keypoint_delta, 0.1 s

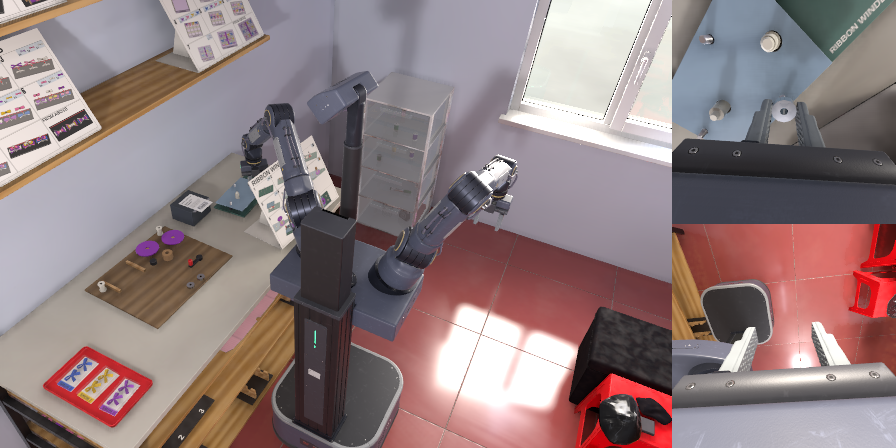R 553 1135 1389, 0 100 0, 89 0 -46, 62. L -289 1368 1879, 0 100 0, 97 0 23, 27. Base. Camera 1441, 3 64 77, 100 -4 0

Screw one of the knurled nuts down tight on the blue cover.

R500500500 L498504500490500498510500502 B500500500
